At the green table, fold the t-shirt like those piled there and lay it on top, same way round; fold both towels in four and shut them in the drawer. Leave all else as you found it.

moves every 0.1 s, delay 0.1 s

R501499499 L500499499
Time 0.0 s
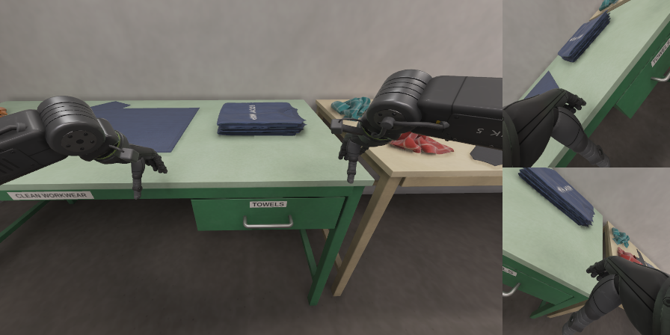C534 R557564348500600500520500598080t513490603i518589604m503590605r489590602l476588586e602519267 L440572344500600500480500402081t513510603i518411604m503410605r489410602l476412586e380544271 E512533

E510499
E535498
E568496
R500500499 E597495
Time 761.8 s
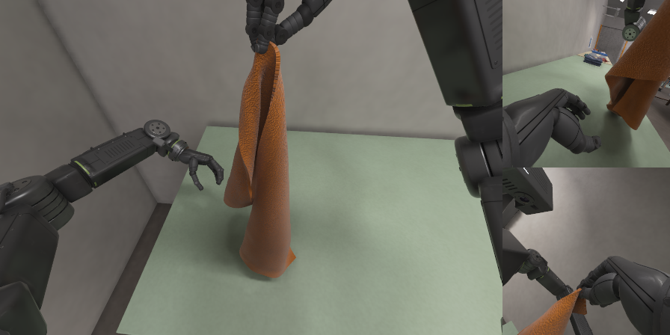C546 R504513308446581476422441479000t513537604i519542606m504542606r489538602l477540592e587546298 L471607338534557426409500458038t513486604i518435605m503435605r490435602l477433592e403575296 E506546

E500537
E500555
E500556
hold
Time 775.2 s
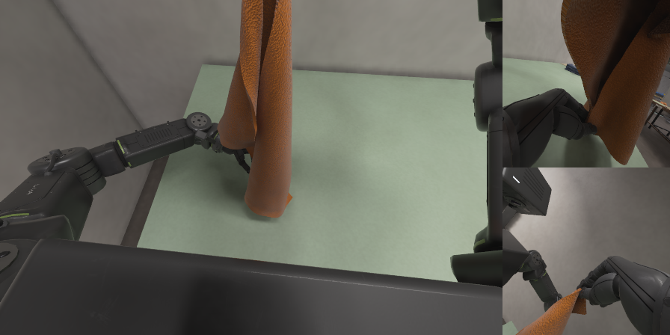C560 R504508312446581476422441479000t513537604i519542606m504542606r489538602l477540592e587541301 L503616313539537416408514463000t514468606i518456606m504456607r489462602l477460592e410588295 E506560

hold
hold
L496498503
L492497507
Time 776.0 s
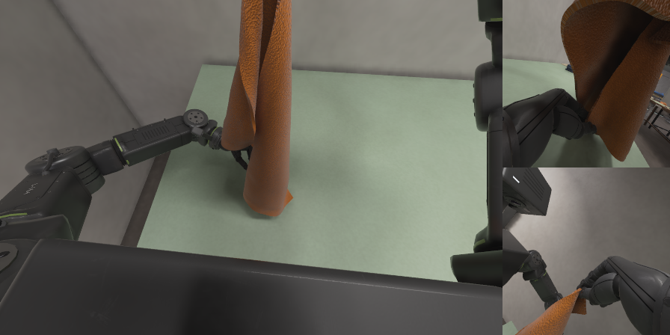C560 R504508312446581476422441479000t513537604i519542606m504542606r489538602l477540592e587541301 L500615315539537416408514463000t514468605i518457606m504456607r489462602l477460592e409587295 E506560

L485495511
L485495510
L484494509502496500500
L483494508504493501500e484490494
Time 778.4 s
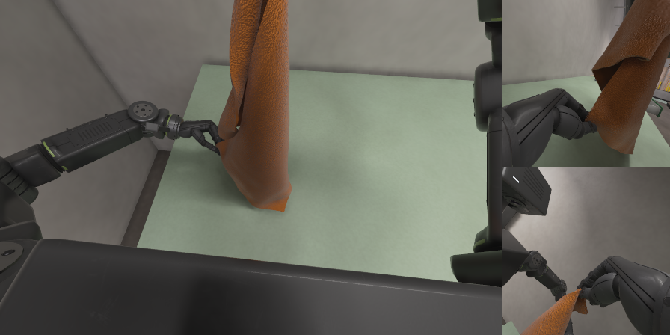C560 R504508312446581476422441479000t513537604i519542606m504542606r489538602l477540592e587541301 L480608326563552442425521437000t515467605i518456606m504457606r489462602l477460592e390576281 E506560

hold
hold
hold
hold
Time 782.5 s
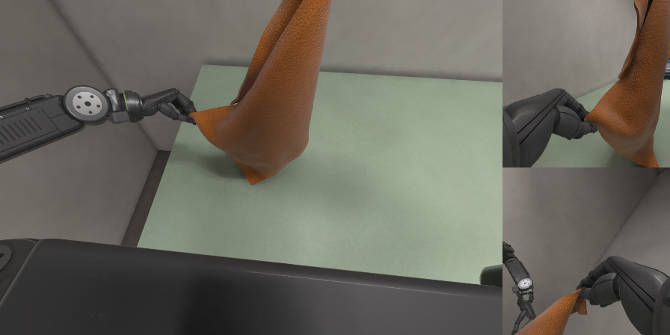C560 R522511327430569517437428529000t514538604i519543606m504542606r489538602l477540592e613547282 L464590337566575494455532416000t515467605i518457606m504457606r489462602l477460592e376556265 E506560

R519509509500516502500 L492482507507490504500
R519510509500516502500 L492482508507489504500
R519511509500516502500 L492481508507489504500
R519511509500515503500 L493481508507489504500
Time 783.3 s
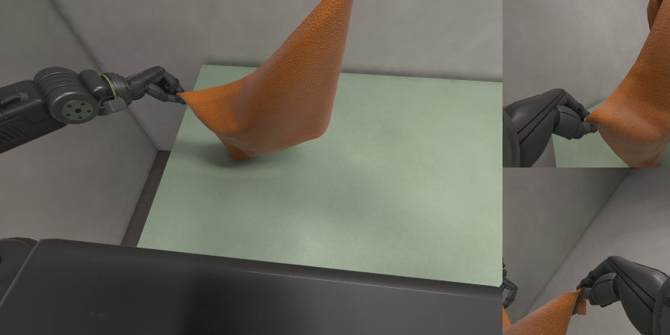C560 R534517334435565539454425548000t514538604i519543606m504542605r489538602l477540592e622548268 L459579344557580519471541414000t515467605i518457606m504458606r489462602l477460592e375551262 E506560

R518515507501516502500 L496481507508489504500
R517515507501516503500e509499481 L497481507508489504500
R516515507500515502500 L499482506507490504500
R515514506499515501500 L500482506507491503500
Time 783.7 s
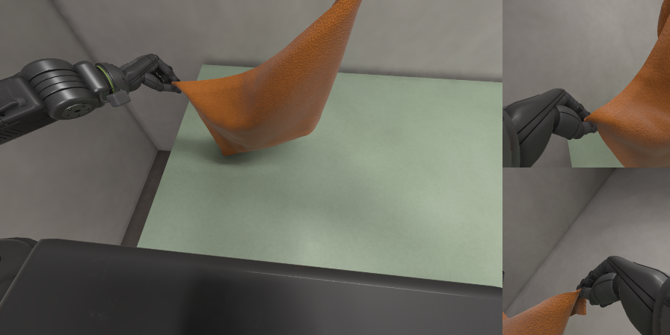C560 R540522338441563550465424554000t514538604i519543606m504542605r489538602l477540592e625548262 L457574347550581531479547414000t515467605i518457606m504458606r489462602l477460592e375551262 E506560

R515514506498514500500 L500483506506493503500e502499508
R514515506498514500500 L500484506506494503500
R514516506498514499500 L500484506506495503500
R513517505497514499500 L500484505506495502500
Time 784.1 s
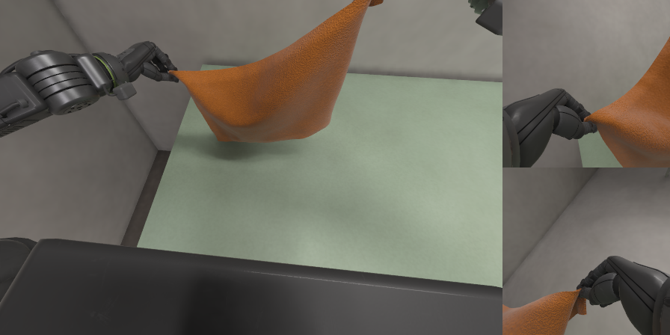C560 R545527340449564558474425560000t514538604i519543606m504541605r489538602l477540592e626549258 L457569349544580541484552416000t515467605i518457606m504458606r489462602l477460592e375551264 E506560

R512518505497514499500 L501484505506495502500
R512519505497513499500 L501484505505495502500
R512520505497513499500 L501484505505495503500
R512520505497513498500 L501484505505495503500
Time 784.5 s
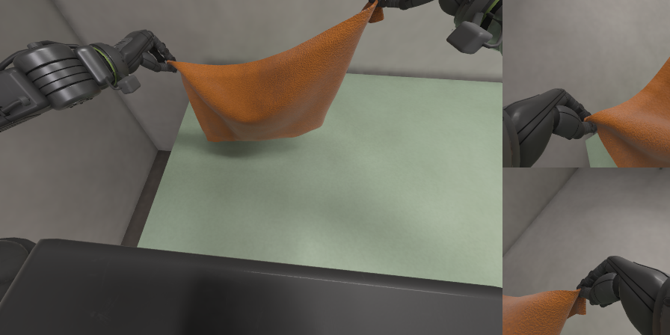C560 R549533343458566563483427566000t514538604i519544606m504541605r489538602l477540592e627550257 L457564351540578548487556418000t515467605i518457606m504458606r489462602l477460592e376552267 E506560

R512521505497514498500 L501484504506495502500
R511522505497514498500 L501485504506495502500
R510523504497514499500 L501485504506495502500
R510523504497514499500 L501485504505495503500
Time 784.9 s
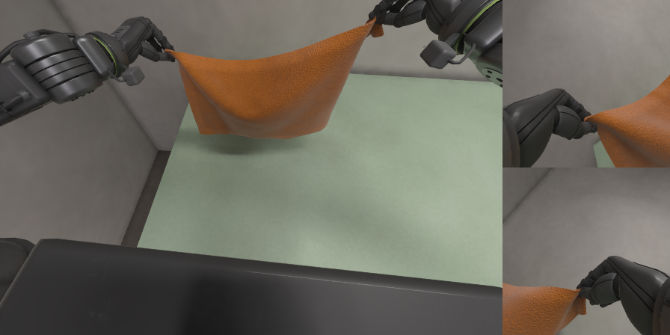C560 R553540345469569566491429570000t514538604i519544606m504541605r489538602l477540592e626553257 L457559353535577554490560421000t515467605i518457606m504458606r489462602l477460592e377552270 E506560

R510524504497514499500 L501485504505495503500
R510524503497514499500 L501485504505495503500
R509524502497513499500 L501486503506496502500
R506517501 L501490502
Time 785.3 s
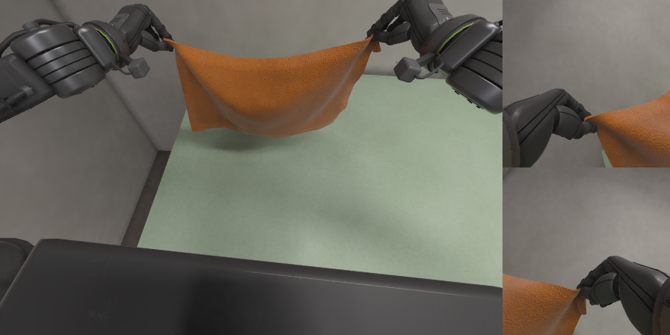C560 R556548347479571567501432573000t514539604i519544606m504541605r489538602l477540592e626555259 L457555355529575560492564424000t515467605i518458606m504458606r489462602l477460592e379553273 E506560

hold
L500497500501499500500
hold
R500500499500501500500
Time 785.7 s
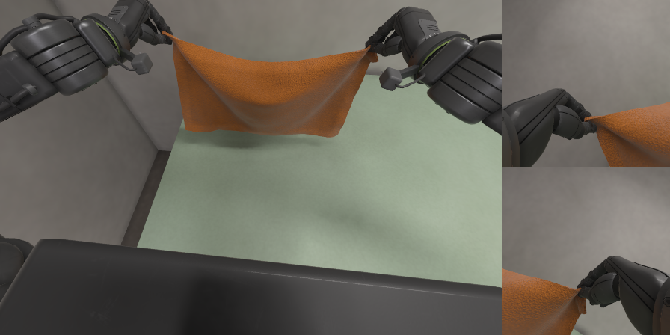C560 R558553347485573567506433574000t514539604i519544606m504541605r489538602l477540592e625557260 L458552356527573563493567426000t515467605i518458606m504458606r489462602l477460592e379553274 E506560

hold
hold
hold
hold
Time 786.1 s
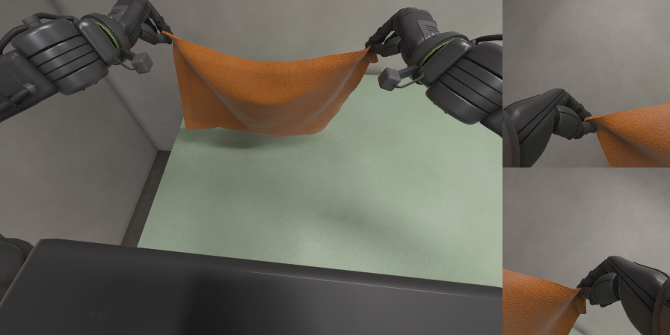C560 R558553347485573567507433574000t514539604i519544606m504541605r489538602l477540592e625557260 L457552356527573563494567426000t515467605i518458606m504458606r489462602l477460592e379553275 E506560

E498494
E490475
E481453
E477442
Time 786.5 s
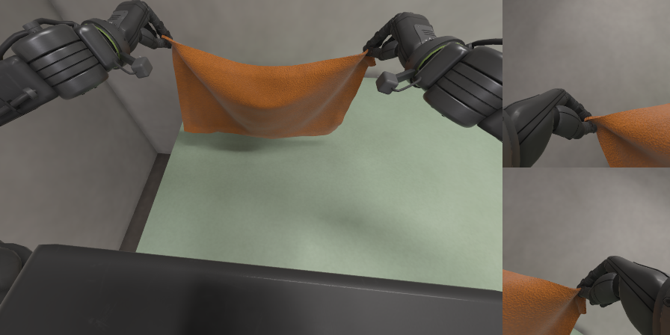C558 R557553347485573567506433574000t514539604i519544606m504541605r489538602l477540592e625558261 L456553355526573563494567426000t515467605i518458606m504458606r489462602l477460592e379554273 E505558

E481452
hold
hold
hold
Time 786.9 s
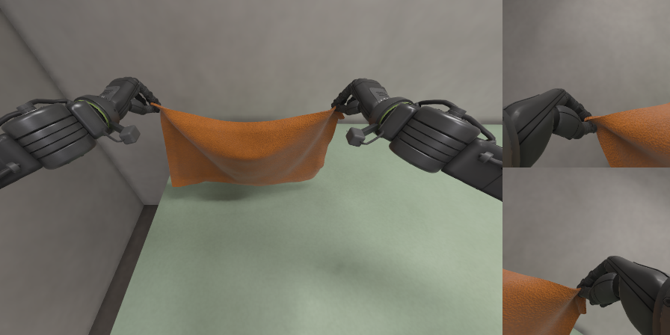C547 R547557348479573566500433574000t514539604i519544606m504541605r489538602l477540592e622562268 L446557348521573565501567426000t515467605i518458606m504458606r489462602l477460592e376558260 E500547

hold
hold
hold
hold
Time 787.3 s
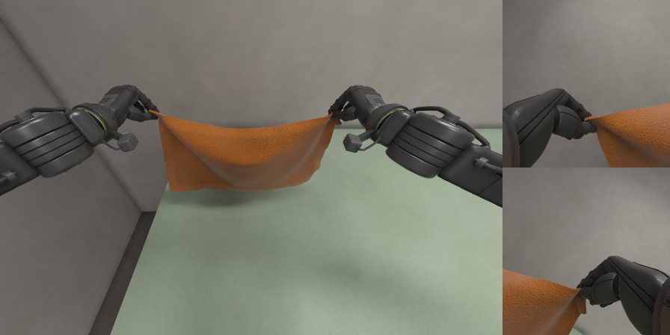C546 R547557349479573565499433574000t514539604i519544606m504541605r489538602l477540592e622562269 L446557348521573566501567426000t515467605i518458606m504458606r489462602l477460592e376558259 E500546

hold
hold
hold
hold
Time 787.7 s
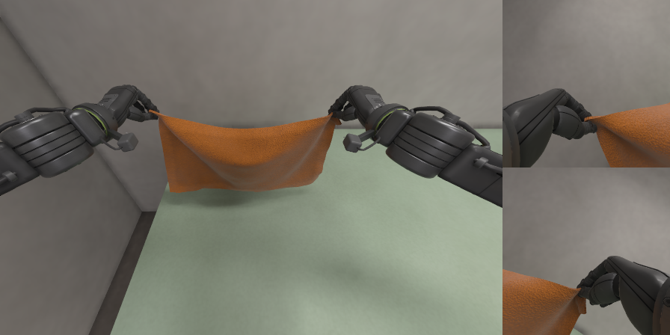C546 R547557349479573565499433574000t514539604i519544606m504541605r489538602l477540592e622562269 L446557348521573566501567426000t515467605i518458606m504458606r489462602l477460592e376558259 E500546

hold
hold
hold
hold
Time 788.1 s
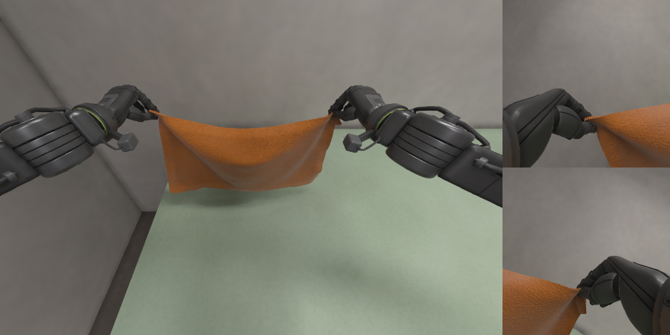C546 R547557349479573565499433574000t514539604i519544606m504541605r489538602l477540592e622562269 L446557348521573566501567426000t515467605i518458606m504458606r489462602l477460592e376558259 E500546

hold
hold
hold
B498501500
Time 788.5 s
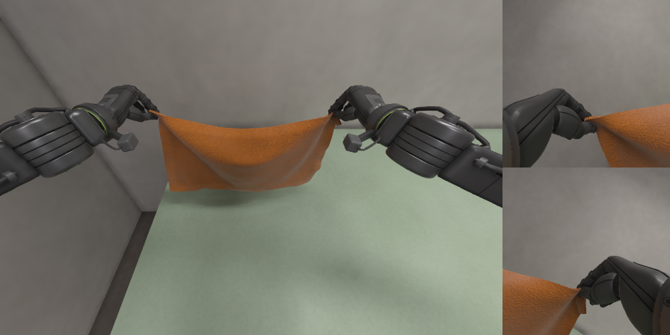C546 R547557349479573565499433574000t514539604i519544606m504541605r489538602l477540592e622562269 L446557348521573566501567426000t515467605i518458606m504458606r489462602l477460592e376558259 E500546

B493503500
B486506500
B477509500
B469512500
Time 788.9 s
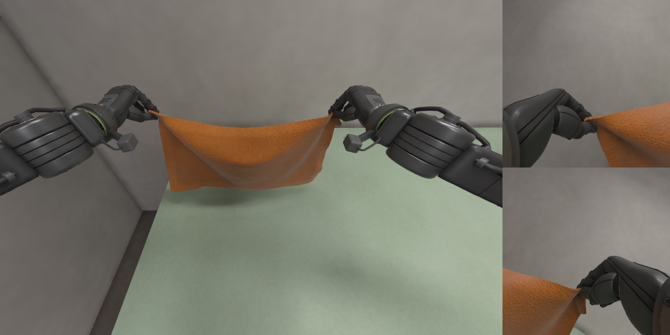C546 R547558348479573565500433574000t514539604i519544606m504541605r489538602l477540592e621562268 L445557347521573565501567425000t515467605i518458606m504458606r489462602l477460592e375558257 E500546

R499497496 B461516501
B455519501
B449521500
B445522500
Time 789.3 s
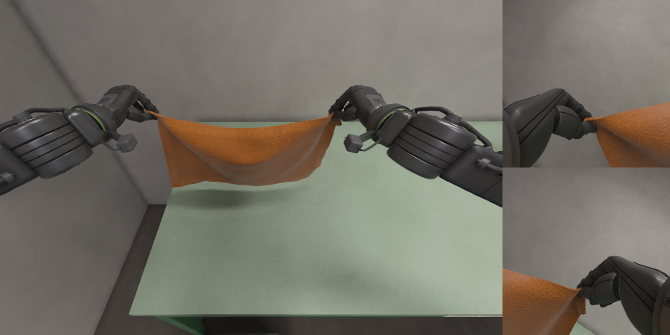C546 R547557348479573565500433574000t514539604i519544606m504541605r489538602l477540592e621562268 L445557347521573566501567426000t515467605i518458606m504458606r489462602l477460592e375558258 E500546

B441524500
B438525501
B435526501
B434527501
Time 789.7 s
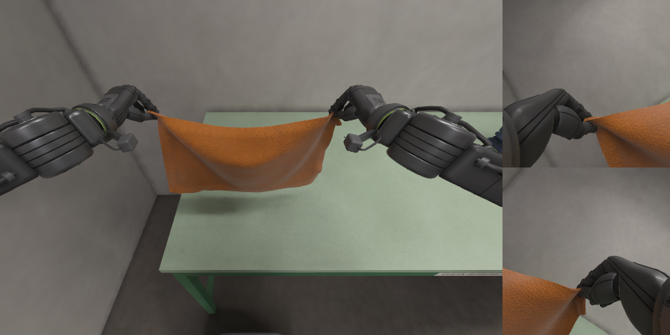C546 R547557348479573565500433574000t514539604i519544606m504541605r489538602l477540592e621562268 L445557347521573566501567426000t515467605i518458606m504458606r489462602l477460592e376558258 E500546

B434527500
B436526500
B439525500
B442524501
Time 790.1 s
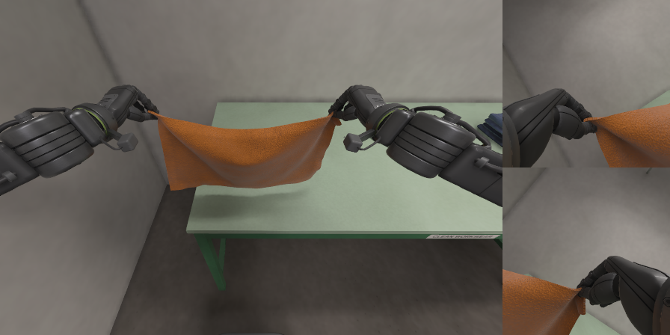C546 R547557349479572566499433574000t514539604i519544606m504541605r489538602l477540592e622562269 L446557348521573566501567426000t515467605i518458606m504458606r489462602l477460592e376558259 E500546

B446522501
B451520500
B457518500
B464515500
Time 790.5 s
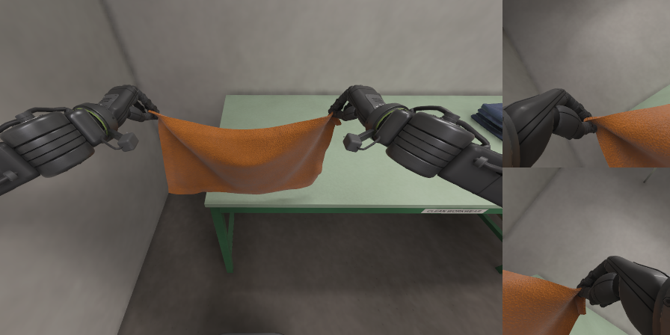C546 R547557349479572566499433574000t514539604i519544606m504541605r489538602l477540592e622562270 L446557348521573566501567426000t515467605i518458606m504458606r489462602l477460592e376558260 E500546

B471512501
B479508500
B487505500
hold
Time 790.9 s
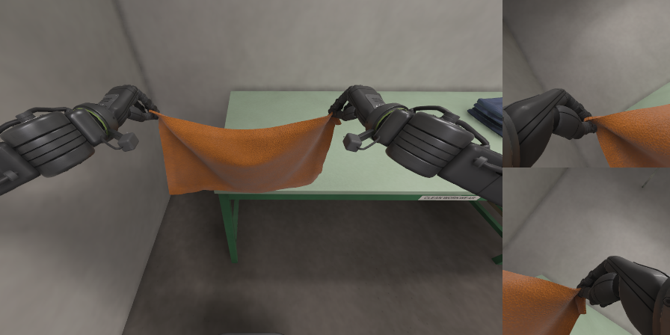C546 R547557349479572566499433574000t514539604i519544606m504541605r489538602l477540592e622562270 L446557348521573566501567426000t515467605i518458606m504458606r489462602l477460592e376558260 E500546

hold
B500500500
hold
hold
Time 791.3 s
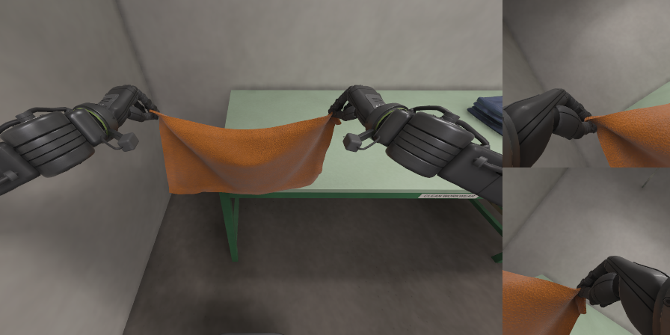C546 R547558349479573565500433574000t514539604i519544606m504541605r489538602l477540592e621562269 L446557348521573565501567425000t515467605i518458606m504458606r489462602l477460592e376558259 E500546

R504505496500500500500 L504505496500500500500
R511516498498500500500 L510516499499500500500
R518526500497500500500 L516526500498500500500
R521531500497500500500 L519530500497500500500
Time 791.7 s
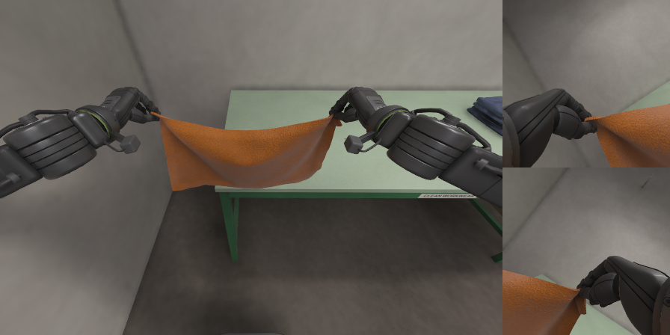C546 R548559349479573565499433574000t514539604i519544606m504541605r489538602l477540592e623562268 L447559348521573565501567425000t515467605i518458606m504458606r489462602l477460592e376559260 E500546

R523532499497500500500 L519532499497500500500
R522533498497501500500 L520532498497500500500
R522533498496501500500 L519533498497500500500
R522533498 L520533499496500500500
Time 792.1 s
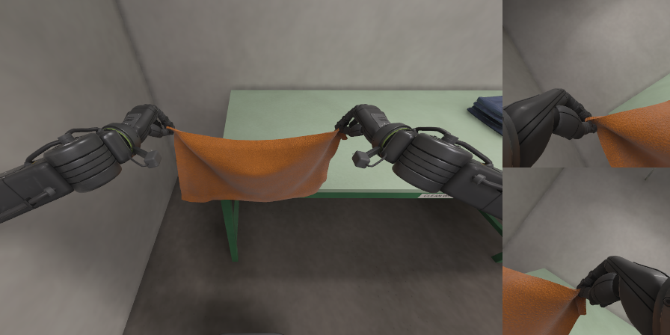C546 R554569349479575563499436576000t514539604i519544606m504541605r489538602l477540592e625562260 L452569348521575563501564423000t515467605i518458606m504458606r489462602l477460592e379564264 E500546

R522533498496500500500 L520533499
R522533498496500500500 L520533499497500500500
R522532498 L519533499497500500500e512517513
R522532498497500500500 L519532499497500500500
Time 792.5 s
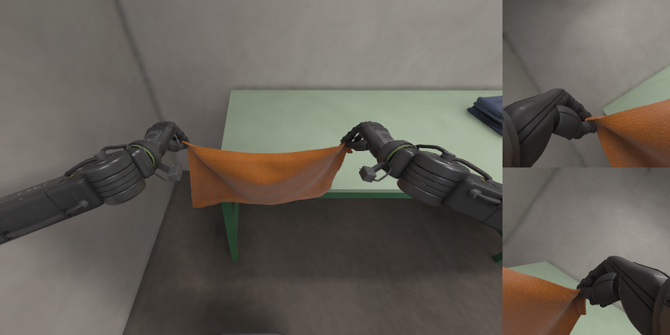C546 R561580348479577560500439579000t514539604i519544606m504541605r489538602l477540592e627562253 L459579348521577560501561421000t515467605i518458606m504458606r489462602l477460592e382570268 E500546

R522533498497500500500 L519533499496500500500
R522533499496500500500 L519533499
R522533499496501500500 L519533499496500500500
R522533499496501499500 L519532499
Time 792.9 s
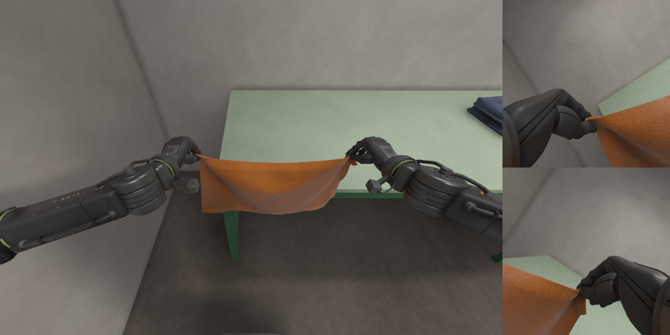C546 R568590348478579557500441581000t514539604i519544606m504541605r489538602l477540592e629561249 L465590348521579557501558419000t515467605i518458606m504458606r489462602l477460592e386576272 E500546

R522533498 L519532498497501500500
R522532498497500500500 L519533499497501501500
R521532498497500500500 L519533499497500500500e517518509
R521532498496500500500 L519532499497500500500
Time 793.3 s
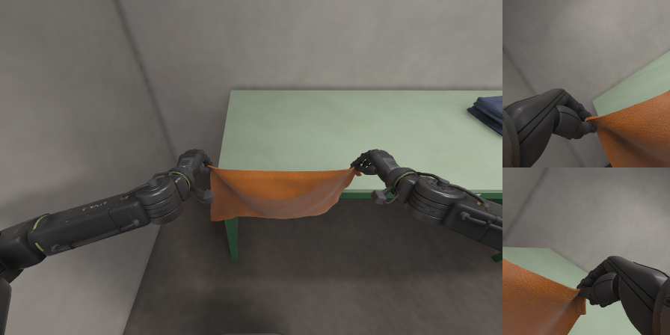C546 R575601348479581554500444583000t514539604i519544606m504541605r489538602l477540592e629561247 L471601348521581555500556417000t515467605i518458606m504458606r489462602l477460592e391583275 E500546

R517526498 L515525498497500500500
L509515498
hold
hold
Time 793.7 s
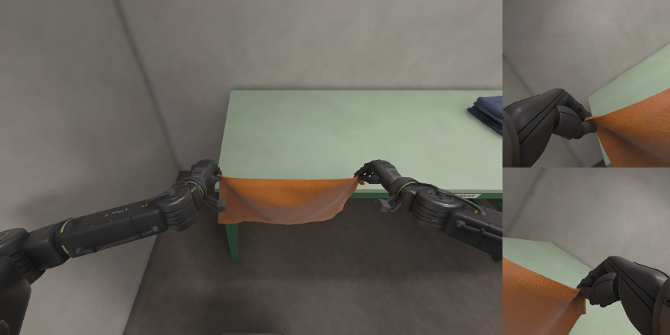C546 R581610348479583552500447585000t514539604i519544606m504541605r489538602l477540592e629561246 L476609348521583552500553415000t515467605i518458606m504458606r489462602l477460592e395587277 E500546

hold
hold
hold
hold
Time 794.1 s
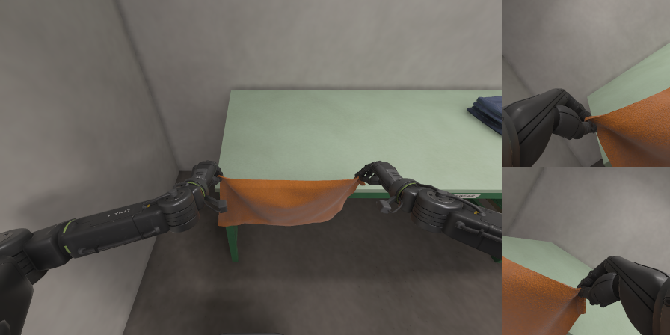C546 R581610348479583552500447585000t514539604i519544606m504541605r489538602l477540592e629561246 L476610348521583552500553415000t515467605i518458606m504458606r489462602l477460592e396588277 E500546

R498499499 L498499500
hold
hold
hold
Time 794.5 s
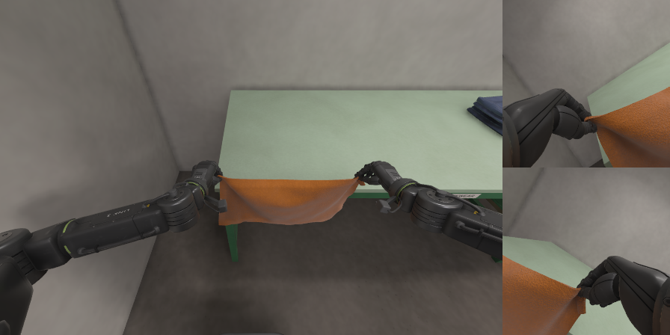C546 R581610348479583552500447585000t514539604i519544606m504541605r489538602l477540592e629562246 L476610348521583552500553415000t515467605i518458606m504458606r489462602l477460592e396588277 E500546

hold
hold
E493509
E479528
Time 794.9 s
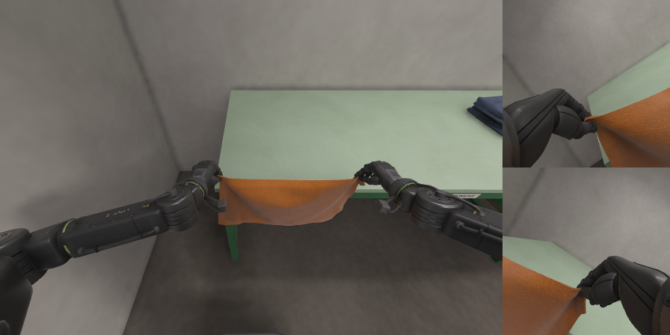C546 R581610348479583552500447585000t514539604i519544606m504541605r489538602l477540592e629562246 L476610348521583552500553415000t515467605i518458606m504458606r489462602l477460592e395588277 E500546

E466546
E465547
hold
hold
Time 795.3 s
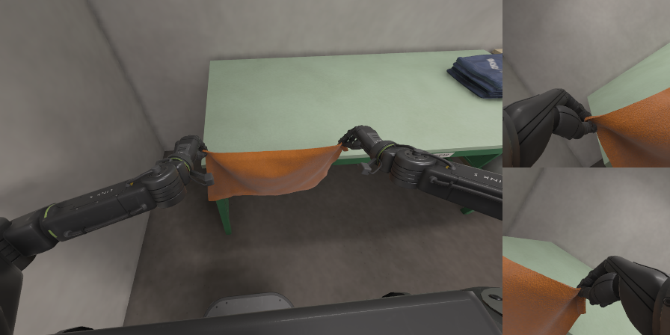C554 R567607358474583549491447584000t514539604i519544606m504541605r489538602l477540592e626559262 L463607346515583554509553416000t515467605i518458606m504458606r489462602l477460592e391585267 E494554

hold
hold
hold
hold
